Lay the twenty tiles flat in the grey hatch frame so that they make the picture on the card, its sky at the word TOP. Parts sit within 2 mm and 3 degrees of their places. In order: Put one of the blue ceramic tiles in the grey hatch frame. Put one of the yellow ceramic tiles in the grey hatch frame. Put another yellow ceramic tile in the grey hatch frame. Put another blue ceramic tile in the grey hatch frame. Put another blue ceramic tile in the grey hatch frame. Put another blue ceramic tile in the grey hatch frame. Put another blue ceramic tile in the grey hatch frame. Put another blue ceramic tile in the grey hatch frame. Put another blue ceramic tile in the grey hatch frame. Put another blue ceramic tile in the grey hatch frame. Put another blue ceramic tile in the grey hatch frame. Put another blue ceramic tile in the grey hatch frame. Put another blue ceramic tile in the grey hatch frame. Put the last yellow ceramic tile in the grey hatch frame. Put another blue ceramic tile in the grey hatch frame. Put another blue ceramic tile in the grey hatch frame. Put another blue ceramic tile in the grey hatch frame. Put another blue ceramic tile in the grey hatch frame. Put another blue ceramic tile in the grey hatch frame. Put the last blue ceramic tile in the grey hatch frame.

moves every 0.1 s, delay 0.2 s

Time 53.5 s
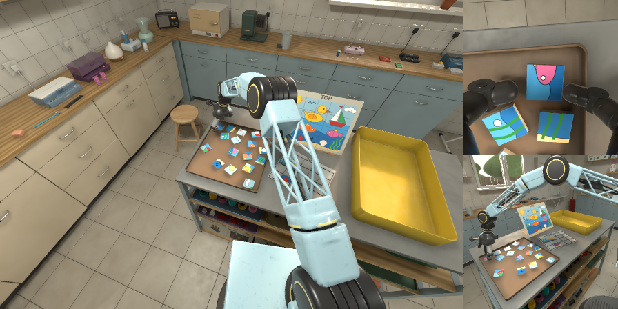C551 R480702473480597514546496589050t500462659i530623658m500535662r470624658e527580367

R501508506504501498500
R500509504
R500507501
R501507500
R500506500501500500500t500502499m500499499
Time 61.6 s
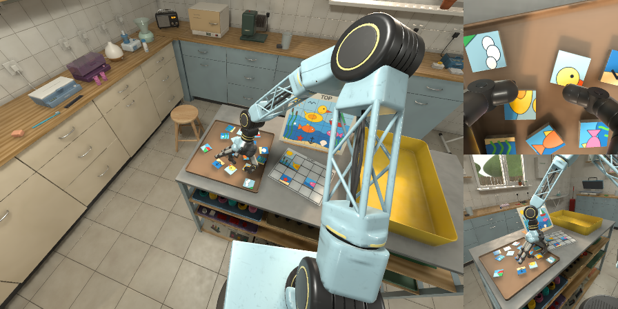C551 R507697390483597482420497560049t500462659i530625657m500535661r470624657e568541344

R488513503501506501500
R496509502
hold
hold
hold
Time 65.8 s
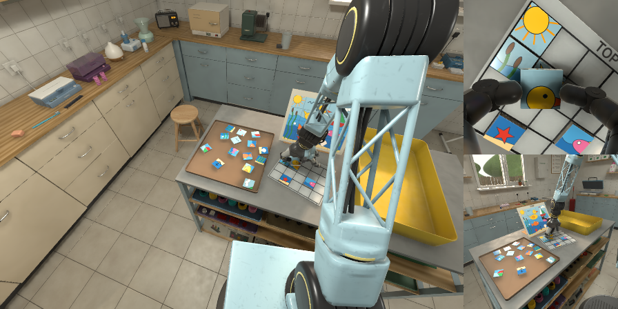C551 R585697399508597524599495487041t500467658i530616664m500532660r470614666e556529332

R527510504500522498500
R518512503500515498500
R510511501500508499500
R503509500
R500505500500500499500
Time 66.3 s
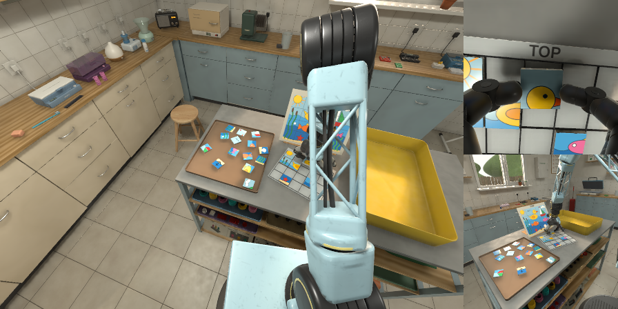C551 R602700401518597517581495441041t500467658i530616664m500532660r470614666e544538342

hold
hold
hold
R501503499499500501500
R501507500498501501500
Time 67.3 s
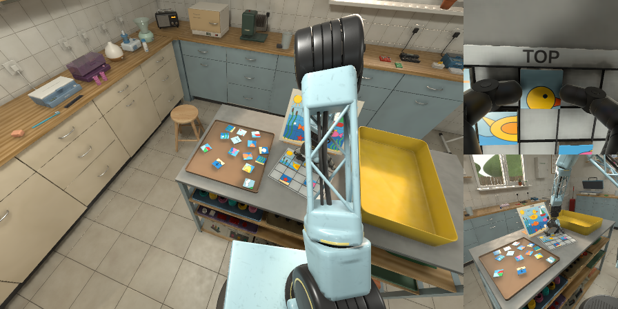C551 R603706401518597514579494439041t500467658i530616664m500532660r470614666e545542346

Rt500498500m500501500
Rt500498500m500502500
Rt500496500m500503502
Rt500497500m500503501r500502499
hold
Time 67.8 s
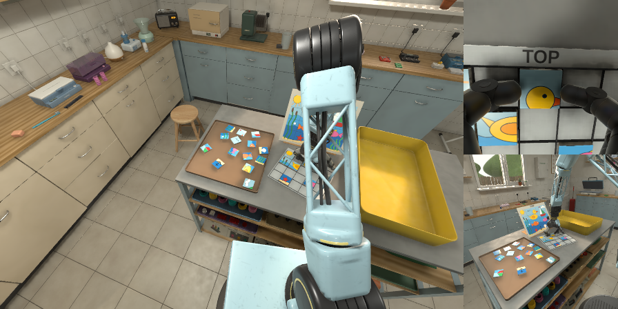C551 R603706401519597514579494439044t500466658i530616664m500533660r470612667e544543346

R500500500r500503498
R500495500
R498488501
R491482506t500499501i500503498r500504497
R482480512500499500500i500506496r500506495
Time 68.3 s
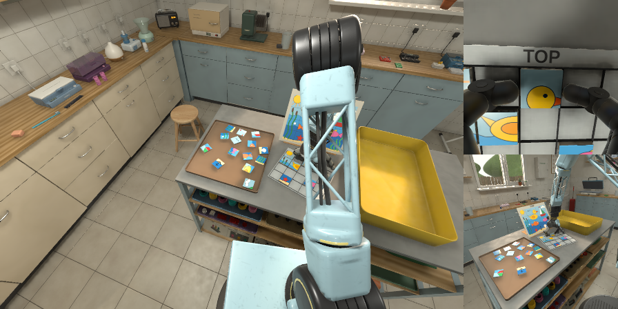C551 R603706401518597514579494439049t500463658i530616664m500536662r470614666e544542346

R468485521t500500501i500506495r500507494
R457491528500499500500i500505496
R449496533500498500500m500499500r500505496
R446498536i500502498r500505496
R445500536501498500500r500505496
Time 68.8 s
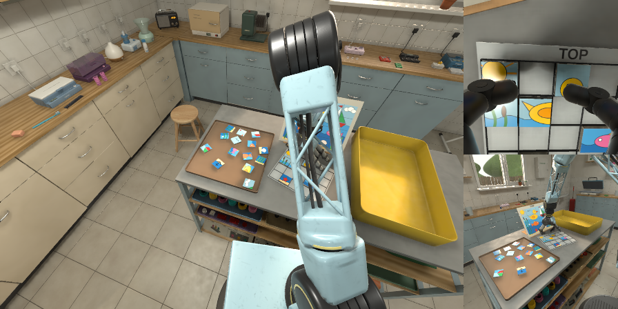C551 R590697410518597515580494440050t500463659i530622659m500536662r470619662e530541343

R444501537501498500500i500501499
R444500536501498500500i500504496
R444500536501498500500
R444500536i500504497
R445500537501498501500
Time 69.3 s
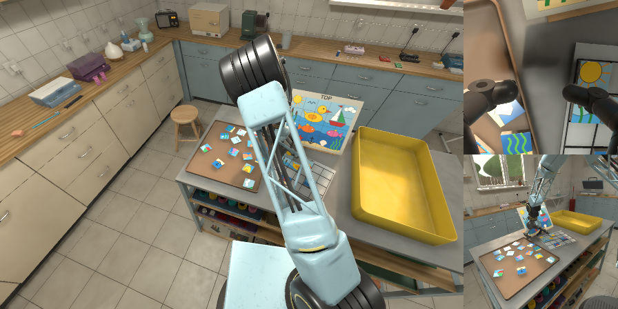C551 R561697429518597516582494443049t500463659i530622659m500535662r470624657e508551343

R444500537i500502498
R445501536501498500500
R444501536501498500500
R445500536501498501500
R448500535501498501500
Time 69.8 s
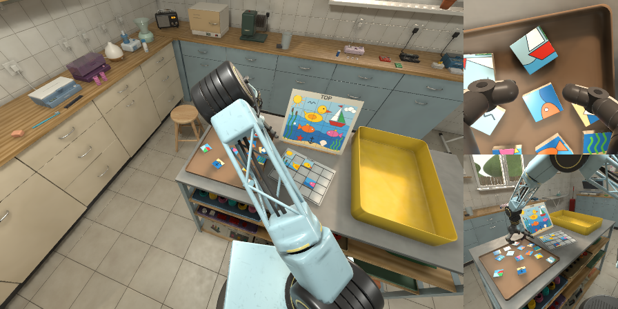C551 R530697450517597517583495445049t500463659i530625656m500535662r470625657e492565345

R452501532501498501500
R460505526501498501500
R470508520
R482511513
R491512507501499501500
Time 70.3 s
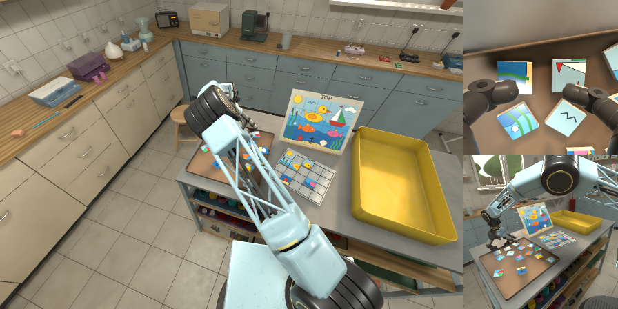C551 R504698467517597517585495447049t500463659i530625657m500535662r470625657e486582350

R498508503
hold
hold
R500500499
hold
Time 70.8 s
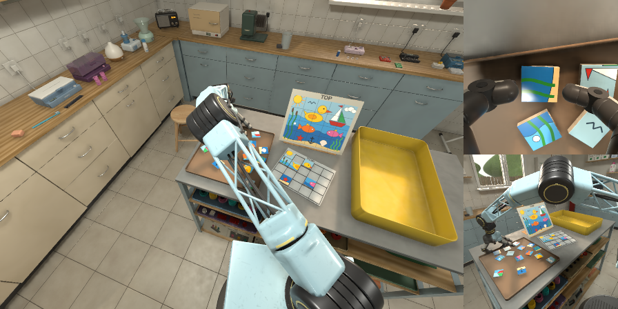C551 R498702471516597518586496448049t500463659i530625657m500535662r470625657e486589352

R500505500
R501510501501500500500
R501511501
R500507501t500501499m500499499
R500504500t500505499m500496499
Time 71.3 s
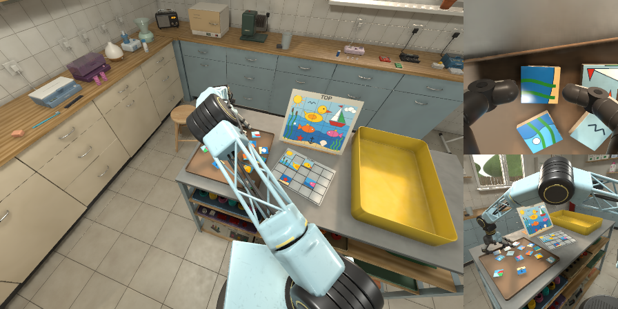C551 R498704471515597519586496448049t500463659i530625657m500535662r470625657e485590353

Rm500496499
Rm500496499
Rm500496499
Rt500502499m500499499
Rt500503499i500496503m500498499r500497503
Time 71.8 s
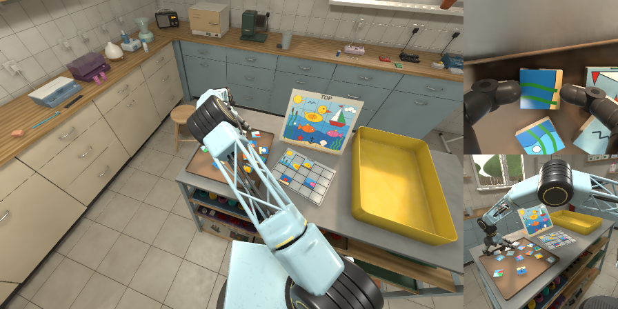C551 R498707472515597519586497448041t500467658i530625657m500531660r470625657e485591353

Ri500494505r500496504
Ri500493505m500497499
Ri500495504
R501494500
R501489499500499500500
R503483495500494500500i500498502r500499501
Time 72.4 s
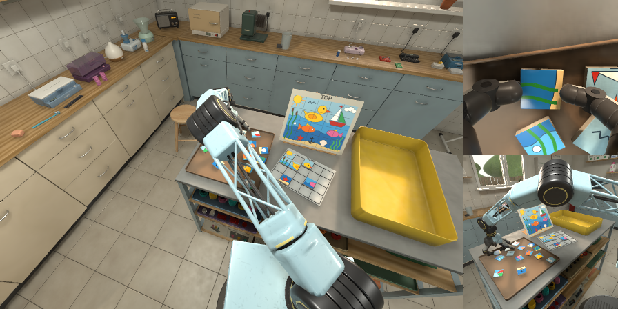C551 R498707472515597519586497448041t500467658i530617662m500532660r470621660e485591353

R506481490500487500500
R511482485500477500500
R516487480499470500500
R518493477499467500500
R517496477500466500500
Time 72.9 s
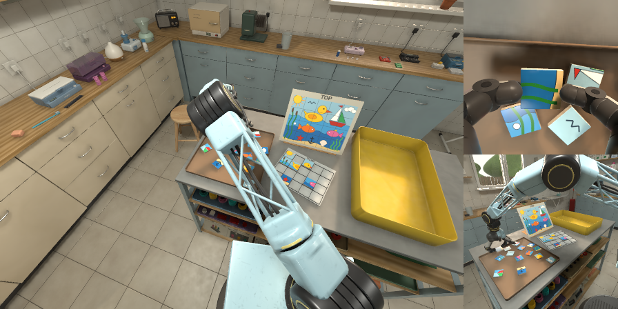C551 R502698467510597523596496472041t500467658i530615664m500532660r470620661e489578350

R516498477500466500500
R517498477499466500500
R518499477499466501500e549473503
R518499477499465501500e552477503
R518500477499464501500
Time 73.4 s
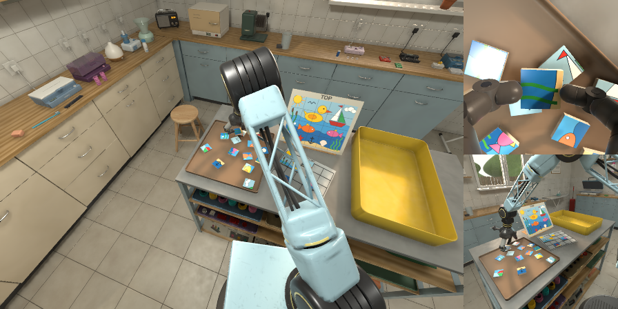C551 R510697454496597524593495535041t500467658i530615665m500532660r470620661e509557348

R518500476499463501500
R519499476499463501500
R519499476499462501500
R520500476499461501500
R520501475499461501500
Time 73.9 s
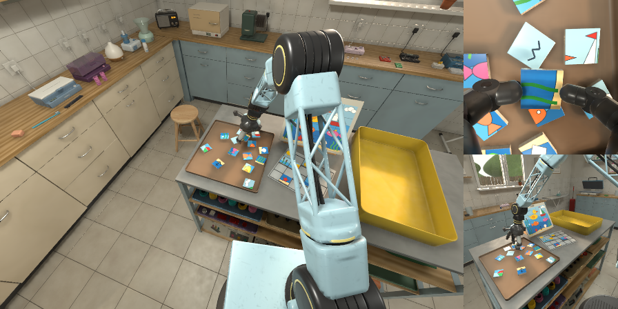C551 R519697441481597516549495587041t500467658i530615665m500532660r470620661e537547349

R520500475499461500500
R520500475499460500500
R519500475498460500500
R519501475498461500500
R519501475499461500500
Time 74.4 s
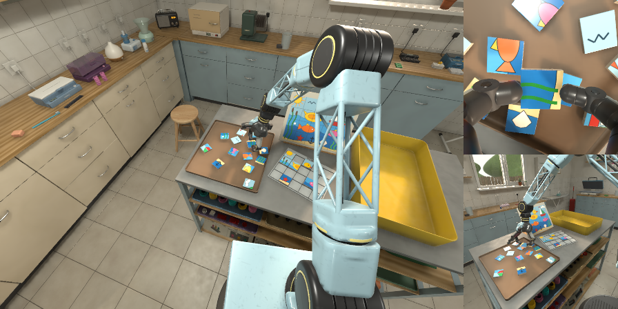C551 R529697427476597499476495597041t500467658i530615665m500532660r470620661e558546349

R519501475499461500500
R519500475499461500500
R518500475498461500500
R518500475499461499500
R518501475499461499500
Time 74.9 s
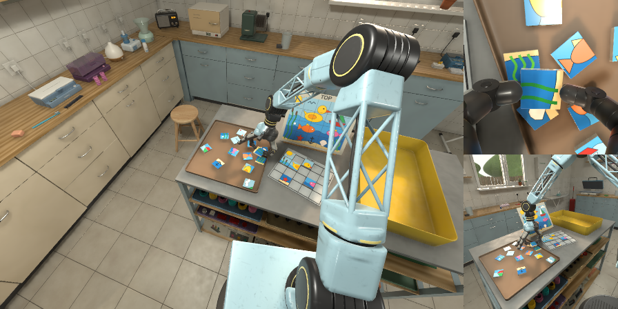C551 R538697413483597483417495555041t500467658i530615665m500532660r470620661e570546348

R517500474499461499500
R518500474499461499500e502493493
R517500474499461499500e501491492
R517501473499461499500e502490491
R517502474500462499500e502490489
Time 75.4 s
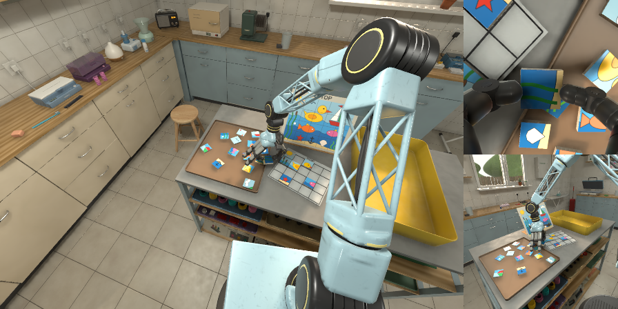C551 R548697399500597476401496484041t500467658i530615665m500532660r470620661e574543344

R516504476500465500500e502491490
R514506479499469500500e501494493
R510509484499476499500e500497498
R507512489500484499500
R503511494500492500500
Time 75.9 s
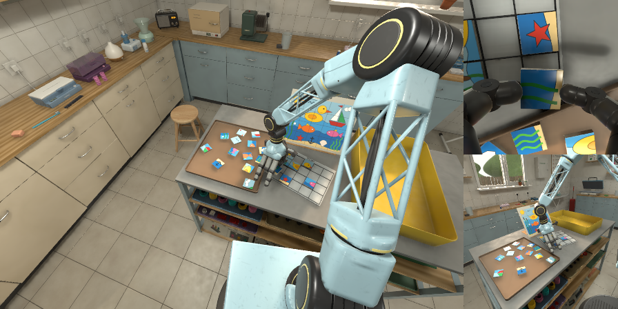C551 R556699386515597480432495427041t500467658i530615665m500532660r470620661e576538339

R501508498500498500500
hold
hold
hold
hold
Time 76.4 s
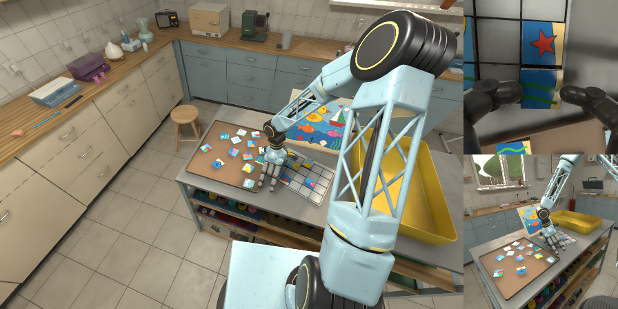C551 R558703384517597482440496420041t500467658i530615665m500532660r470620661e576539340

R500504500
R500508500501501501500
R501508500
R502505500t500502499m500498499
R502504500t500501500m500499500
Rt500499500m500501500
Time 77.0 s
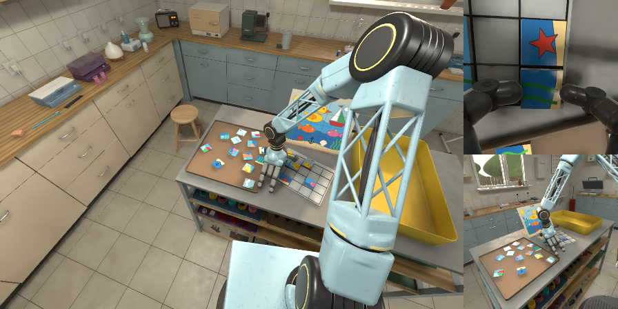C551 R558706384516597483439496421041t500467658i530615665m500532660r470621660e576541341

hold
Rt500498500m500502500
Rt500498500
Rt500496500m500503502
Rm500502501r500497503
Rr500496503
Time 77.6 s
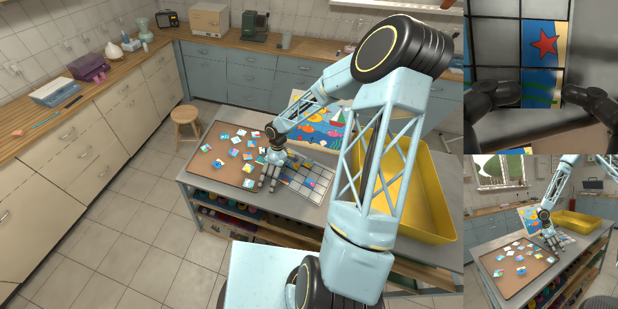C551 R558706384515597482439495421044t500466658i530615665m500533660r470622659e577541342

Rr500495504
R500495500r500496504
R499489501r500498502
R494483507501501498500r500496503
R486481516501503499500t500500501i500504496r500501499
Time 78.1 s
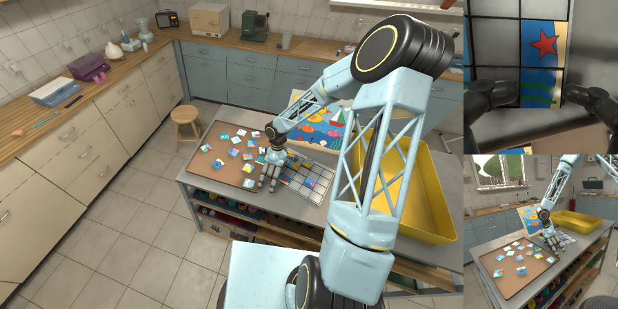C551 R558706384515597482439495421049t500463658i530615665m500535662r470621660e577541341

R476484528501506499500i500507495r500504496
R468490537500508499500i500508494r500506495
R462495545500510499500
R459499549500511499500i500502498r500502498
R458500550500511500500i500501499
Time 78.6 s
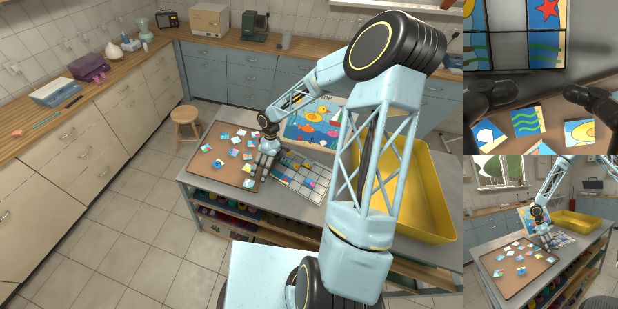C551 R549697396515597482433497426049t500463659i530622659m500535662r470622659e572541343

R457501550501510500500i500502498r500501499
R458501550501510499500i500504496r500504496
R458501550501511499500
R459501548501511500500
R463501543501509500500
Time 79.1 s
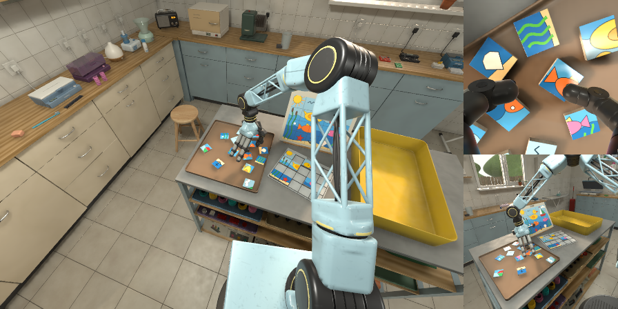C551 R526697423513597479419498441049t500463659i530622659m500535662r470622659e559557358

R470504535501507499500r500503497
R477508527501506499500
R486511517r500503497
R494512509501502500500r500503497
R499508503
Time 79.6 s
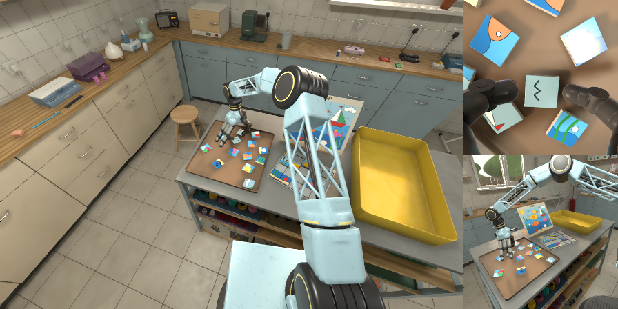C551 R508699444510597477410499456049t500463659i530622659m500535662r470622660e545577368

hold
R500499500r500503497
R500499500
R500501500
R501506498r500503497
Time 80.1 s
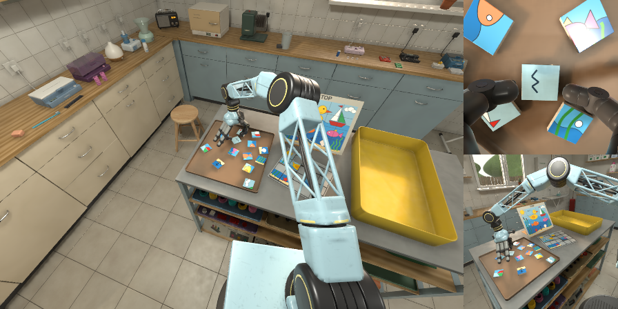C551 R506702446510597477410499457049t500463659i530622659m500535662r470620661e543581370

R502511497501500501500
R502511498r500503497
R501507500t500501498i500503497m500499498r500506495
R500504500t500505498m500495498
R500502500m500495499
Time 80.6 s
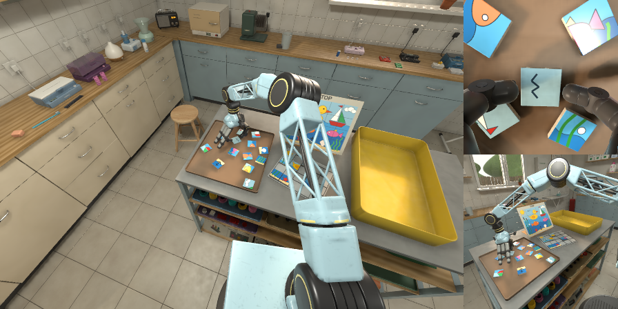C551 R507706446509597478410499457049t500463659i530622659m500535662r470618663e544582370

Ri500503497m500495500
Rt500502500m500496500
Rt500503500m500499500
Ri500502498m500498499r500498501
Ri500501499r500497503
Ri500500499r500497503
R500499500i500500499r500494505
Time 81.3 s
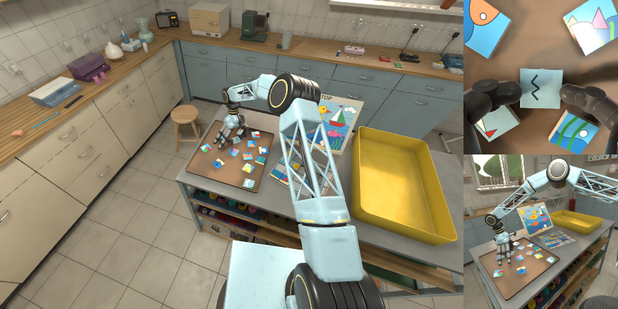C551 R507707446509597478410499457041t500467658i530620661m500532661r470623659e544582370

R500495500r500497502
R501489499
R507481496500498500500
R517478493499497501500
R534482487499495501500
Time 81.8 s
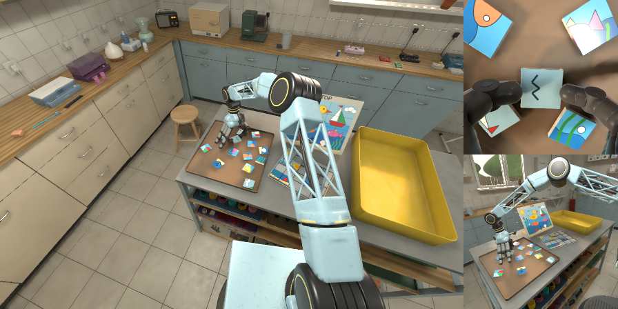C551 R507704445509597478410499457041t500467658i530614666m500532661r470614666e544581370

R548489480499493501500
R558494475499491501500
R562497474499490501500
R564499473499490501500
R564499473498490501500
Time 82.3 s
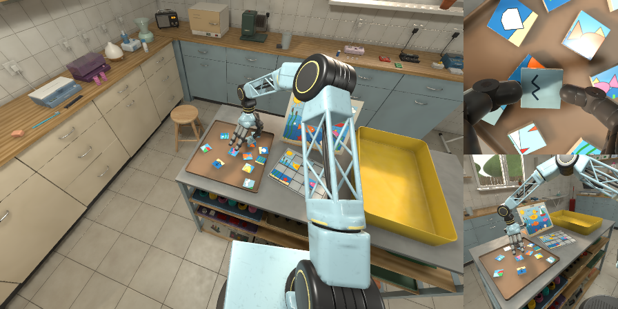C551 R530697436510597479416497445041t500467658i530614666m500532661r470614666e558566363

R564499473498490501500
R563500473499490501500
R563500473499490500500
R562500473498491500500
R558501476498491501500
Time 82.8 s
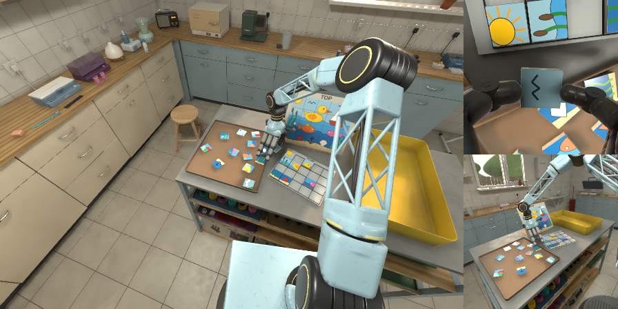C551 R564697420512597479429494430041t500467658i530614666m500532661r470614666e579554353

R551503479499492501500
R538507484499494500500
R524512489499496499500
R512512495e509507501
R504509498e506506502
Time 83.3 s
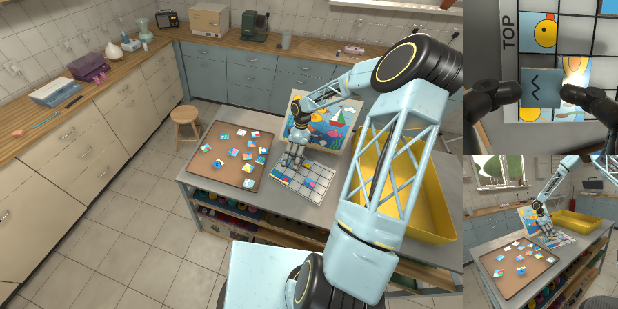C551 R591699409514597479440492421041t500467658i530614666m500532661r470614666e594550344

R500504500e501503502
Re499501501
hold
hold
R500504500501500500500
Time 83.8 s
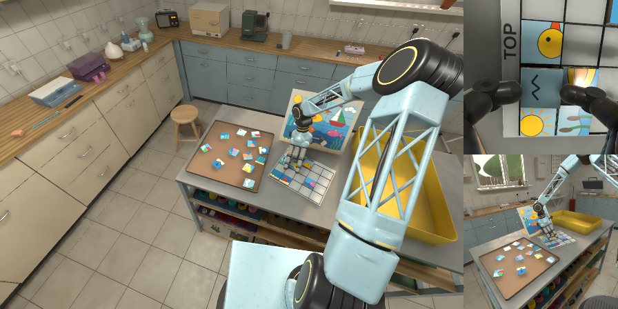C551 R593702408515597479440492420041t500467658i530614666m500532661r470614666e596552344

R500508500502501500500
R501508500
R502505500i500504497m500498499r500505496
R501503500t500501500i500502499m500499500r500502499
Rt500499500i500501500m500501500r500501500
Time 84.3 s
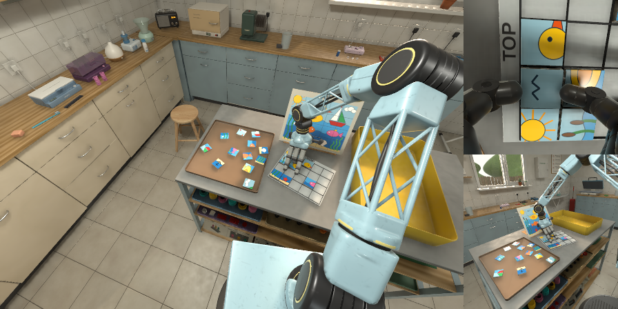C551 R593705408515597480439493421041t500467658i530614666m500532661r470614666e596553345

Ri500499501
Rt500498500m500501500r500499501
Rt500495500i500503497m500504501r500504497
Rt500496501i500507494m500503501r500507494
Ri500508493m500502500r500507494
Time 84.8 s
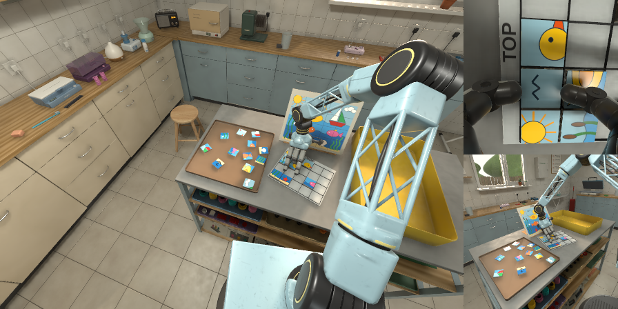C551 R593706408515597481439493421043t500466658i530615665m500533661r470614666e596553345

Ri500507495r500507494
hold
R500495500i500502498r500503497
R498488500500499500500
R491483503500496500500i500502498r500501499
